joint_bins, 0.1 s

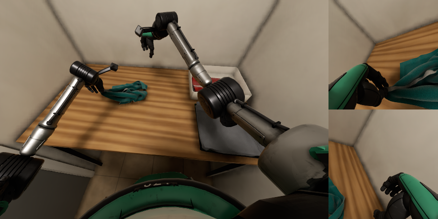R joints 68 -3 -25 54 26 -63 -3, 720 5 234, 21 11 -97, 86 44 24, 46, tips 15 16 124, 21 77 125, 4 77 125, -13 78 122, -28 80 109. L joints 37 34 -30 100 9 -88 55, 580 267 112, 8 5 -100, -87 -48 -10, 0, tips 15 -45 122, 21 -58 126, 5 -55 125, -13 -50 121, -28 -52 109. Torso joints 281. Base. Head -7 49. Camera 114 -8 526, 59 -8 -81, -12 -99 1

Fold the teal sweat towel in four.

128 128 128 127 128 128 128 123 128 128 128 128 128 128 128 128 128 128 128 128 128 128 128 128 128 128 128 128 128 128 0 128 128 128 128 128 128 128 128 128 128 128 128 128 128 128 128 128 128 128 128 128
